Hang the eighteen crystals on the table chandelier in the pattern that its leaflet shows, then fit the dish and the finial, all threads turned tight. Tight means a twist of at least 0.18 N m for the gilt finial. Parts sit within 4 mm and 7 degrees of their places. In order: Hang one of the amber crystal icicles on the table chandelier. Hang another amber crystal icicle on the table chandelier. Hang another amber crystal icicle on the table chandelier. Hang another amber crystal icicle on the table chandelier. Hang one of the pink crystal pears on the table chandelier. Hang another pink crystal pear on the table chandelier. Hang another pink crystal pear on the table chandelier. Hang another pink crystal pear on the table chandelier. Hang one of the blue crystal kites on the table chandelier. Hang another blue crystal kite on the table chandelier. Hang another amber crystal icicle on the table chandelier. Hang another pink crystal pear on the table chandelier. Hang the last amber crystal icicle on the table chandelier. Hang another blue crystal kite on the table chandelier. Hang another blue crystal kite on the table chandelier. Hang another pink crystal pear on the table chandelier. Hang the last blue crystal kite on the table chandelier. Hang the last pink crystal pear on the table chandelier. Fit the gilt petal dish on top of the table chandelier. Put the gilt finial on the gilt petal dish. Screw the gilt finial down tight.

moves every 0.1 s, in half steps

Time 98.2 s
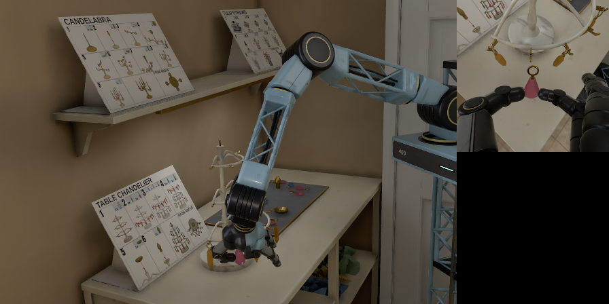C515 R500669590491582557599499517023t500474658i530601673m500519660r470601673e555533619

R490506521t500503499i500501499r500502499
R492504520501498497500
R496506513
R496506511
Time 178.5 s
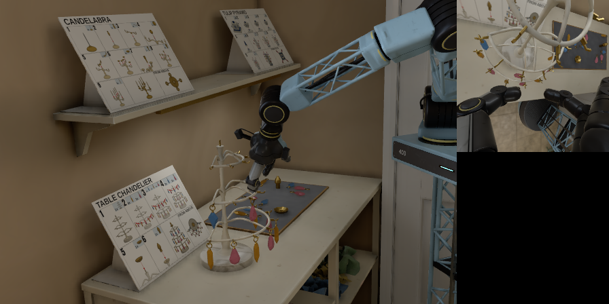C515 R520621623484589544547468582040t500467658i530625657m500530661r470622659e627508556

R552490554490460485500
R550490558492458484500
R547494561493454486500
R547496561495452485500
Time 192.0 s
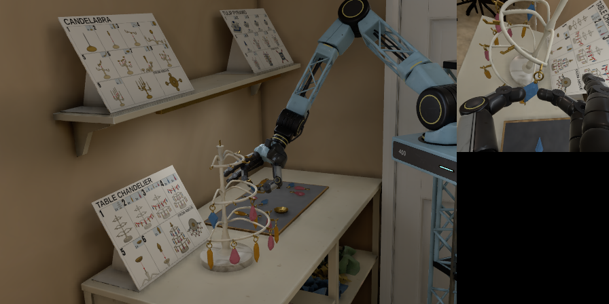C515 R515645675447569451418473551019t500475658i530602673m500517661r470603672e618510742

Rt500501499m500498499
Rt500501500m500499500
Rt500499500m500501500
hold
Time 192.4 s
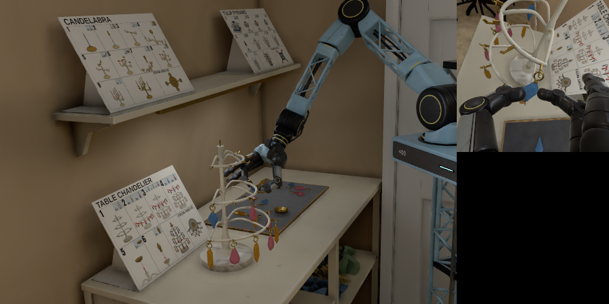C515 R515646675447569451418473551020t500475658i530602673m500518661r470603672e618510742

Rt500498500m500502500
Rt500498500m500502500
Rt500495500i500501499m500506500r500501499
Rt500492500i500512493m500510499r500511493
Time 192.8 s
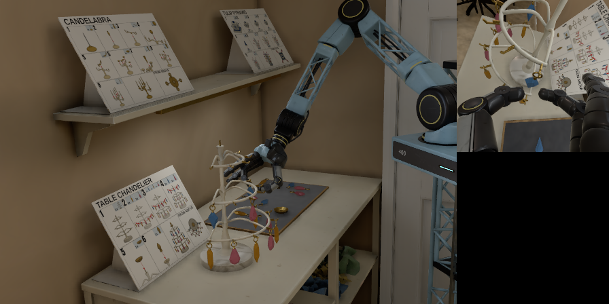C515 R515646675447569451418473551027t500472658i530602673m500522661r470603672e618510742

Rt500492500i500516489m500510499r500516490
Rt500495500i500516489r500517488
Rt500499500i500512490r500512491
Ri500509493r500506495
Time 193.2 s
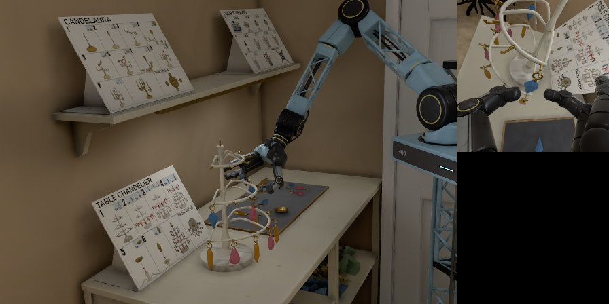C515 R515646675447569451418473551041t500466658i530620661m500530660r470619662e618510742

hold
Rr500504496
hold
hold
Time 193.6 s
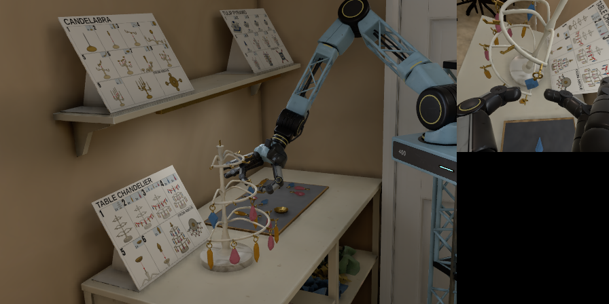C515 R515646675447569451418473551040t500467658i530624657m500530660r470624658e618510742

hold
hold
hold
hold
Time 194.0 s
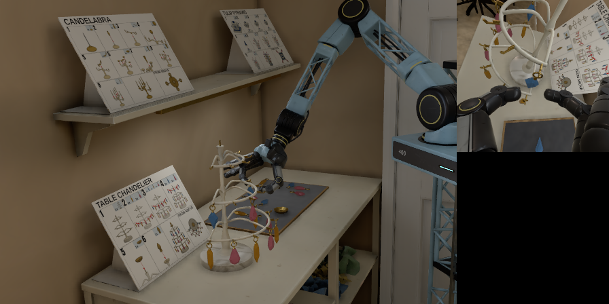C515 R515646675447569451418473551040t500467658i530624657m500530660r470624657e618510742

hold
hold
hold
hold
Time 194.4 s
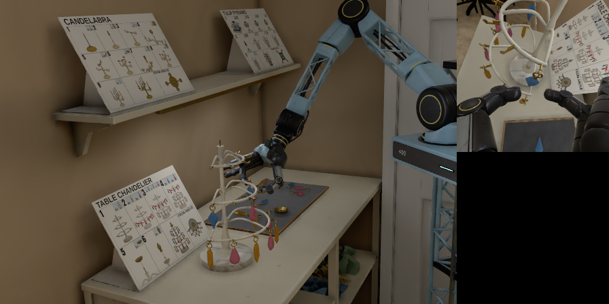C515 R515646675447569451418473551040t500467658i530624657m500530660r470624657e618510742

hold
hold
hold
hold
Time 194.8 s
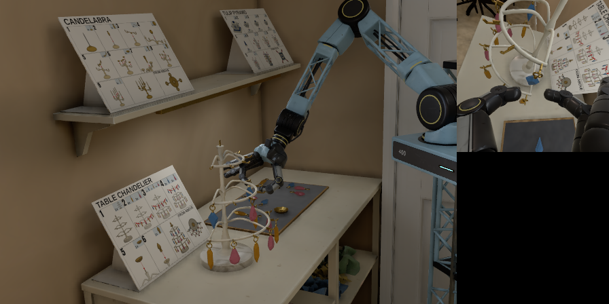C515 R515646675447569451418473551040t500467658i530624657m500530660r470624657e618510742

hold
hold
hold
hold
